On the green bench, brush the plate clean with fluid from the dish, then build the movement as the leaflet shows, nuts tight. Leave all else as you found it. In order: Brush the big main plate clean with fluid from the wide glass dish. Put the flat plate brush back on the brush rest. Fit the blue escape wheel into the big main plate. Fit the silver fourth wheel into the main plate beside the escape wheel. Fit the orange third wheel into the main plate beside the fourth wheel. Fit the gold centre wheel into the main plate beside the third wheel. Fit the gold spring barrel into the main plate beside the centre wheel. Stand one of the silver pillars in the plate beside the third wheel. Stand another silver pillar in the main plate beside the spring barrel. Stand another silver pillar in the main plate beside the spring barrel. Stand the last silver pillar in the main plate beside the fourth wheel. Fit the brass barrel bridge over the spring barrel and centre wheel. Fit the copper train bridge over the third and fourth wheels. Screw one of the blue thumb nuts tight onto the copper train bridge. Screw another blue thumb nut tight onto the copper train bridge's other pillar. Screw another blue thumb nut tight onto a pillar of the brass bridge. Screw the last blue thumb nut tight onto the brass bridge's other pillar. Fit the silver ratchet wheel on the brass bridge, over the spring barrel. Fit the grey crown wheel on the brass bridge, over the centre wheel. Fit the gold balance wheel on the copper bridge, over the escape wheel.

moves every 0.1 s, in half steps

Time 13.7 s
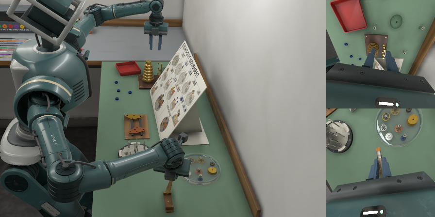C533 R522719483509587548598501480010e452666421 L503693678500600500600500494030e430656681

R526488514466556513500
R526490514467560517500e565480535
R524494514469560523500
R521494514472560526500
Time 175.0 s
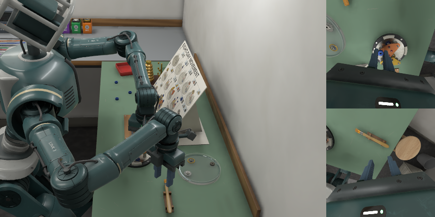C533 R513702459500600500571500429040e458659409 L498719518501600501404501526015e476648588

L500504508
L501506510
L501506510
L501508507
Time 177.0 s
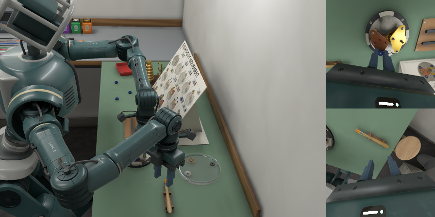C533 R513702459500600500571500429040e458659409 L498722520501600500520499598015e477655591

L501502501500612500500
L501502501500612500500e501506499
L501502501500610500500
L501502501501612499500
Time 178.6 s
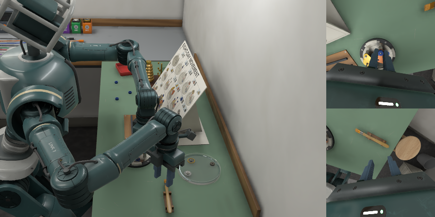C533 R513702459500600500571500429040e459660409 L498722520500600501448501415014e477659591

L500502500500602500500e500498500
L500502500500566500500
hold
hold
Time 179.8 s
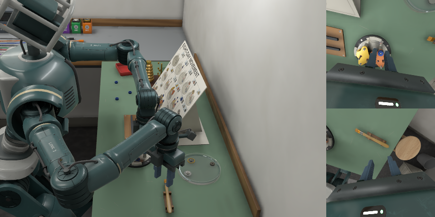C533 R513702459500600500571500429040e458659409 L498723520500600501522500402021e477659591

L500500500500382500500
L500500500500382500500
L500500500500382500500e500492497
L500500500500382500500
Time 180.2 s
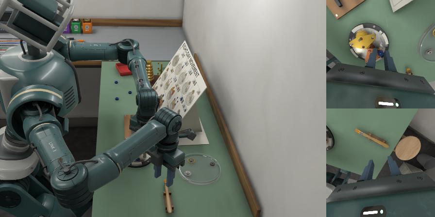C533 R513702459500600500571500429040e458659409 L498723520500600500590500456021e477657591

L500500500500380500500
L499500501500382500500e500494497
L499500501500382500500
L499500499500384500500
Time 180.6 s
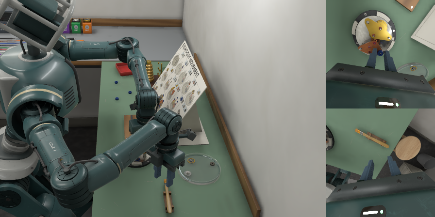C533 R513702459500600500571500429040e458659409 L498723520501600501590499544021e477656591

L500500500500382500500e499488499
L500500500500380500500
L500500500500384500500
L499500499500382500500
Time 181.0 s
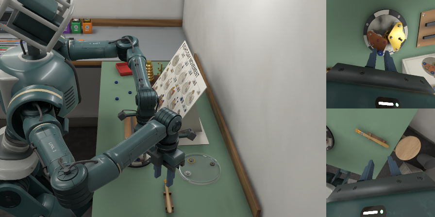C533 R513702459500600500571500429040e458659409 L498723520500600501522499598021e477654590

L499500499500382500500e499488499
L500500500500384500500
L501500499499390499500
L500500500499432499500
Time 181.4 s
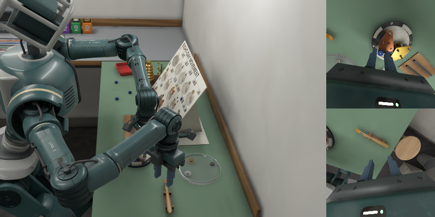C533 R513702459500600500571500429040e458659409 L498723520501600500439500579021e477653590

L500500500500476500479
L500500500
hold
hold
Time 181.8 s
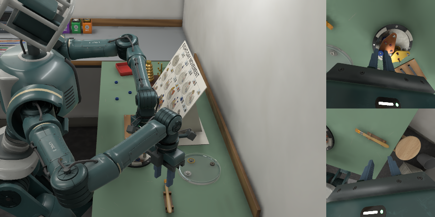C533 R513702459500600500571500429040e458659409 L498723520501600500431500572014e477653590

L500500500500510500500
L500500500500550500500e500498497
L500500500500594500500
L500500500500616500500
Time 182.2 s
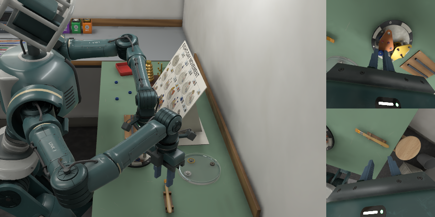C533 R513702459500600500571500429040e458659409 L498723520501600500462500592014e477653590

L499500501500618500500e501508501
L499500501500616500500
L500500500500620500500
L501500501501618501500e500504500
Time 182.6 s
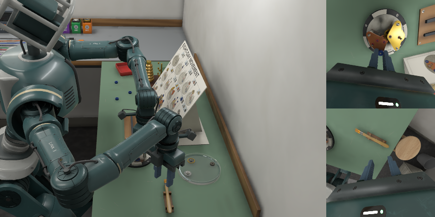C533 R513702459500600500571500429040e458659409 L498723520501600500549500587014e477655591

L501500501500618500500
L501500501500618500500
L501500501501620499500e500502500
L501500501501618499500
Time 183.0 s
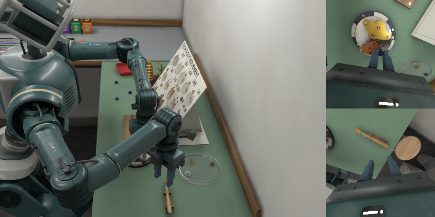C533 R513702459500600500571500429040e458659409 L498723520500600500599500515014e477656591

L501500501500616500500
L503500500500616500500e500504500
L503500500501618499500
L501500499501618499500
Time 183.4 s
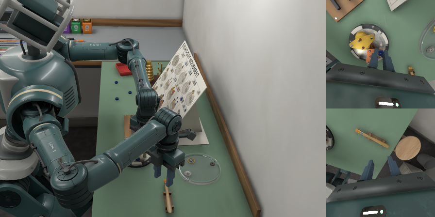C533 R513702459500600500571500429040e458659409 L498723520500600500574500433014e477658591

L501500499500620500500e500502500
L500500500500618500500
L500500500500618500500
L500500500500618500500e500500500
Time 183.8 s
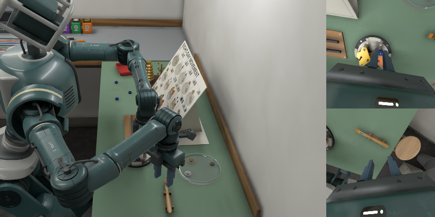C533 R513702459500600500571500429040e458659409 L498723520501600501504501400014e477659591

L500500500500618500500
L500500500500616500500
L500500500500608500500e500502500
L500500500500568500500
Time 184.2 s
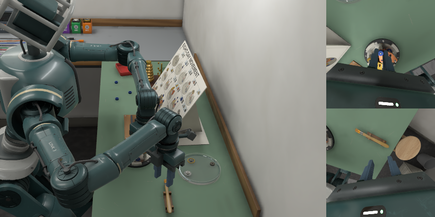C533 R513702459500600500571500429040e458659409 L498723520501600500419501441014e477659591

L500500500500524500500
hold
hold
L500500500500450500510
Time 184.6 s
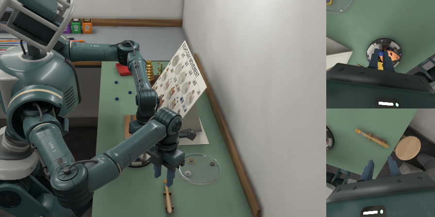C533 R513702459500600500571500429040e458659409 L498723520501600500413501450014e477659591

L500500500500400500507
L500500500500384500500e500492497
L500500500500382500500
L500500500500382500500
